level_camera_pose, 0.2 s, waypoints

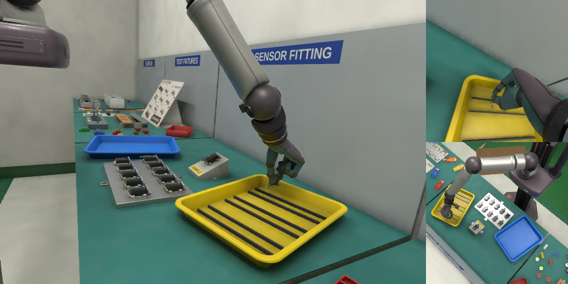R 181 246 660, -11 98 14, 90 4 43, 0, tips 15 40 124, 17 54 125, 7 45 66, -10 42 59, -22 40 53. Base. Camera 1096, 2 23 97, 100 -7 0
R545562415489598514590504543000t500500500i500500500m500500500r500500500l500500500 B500500500

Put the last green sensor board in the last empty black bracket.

R541550416489599513585502552000t501505498i500495498
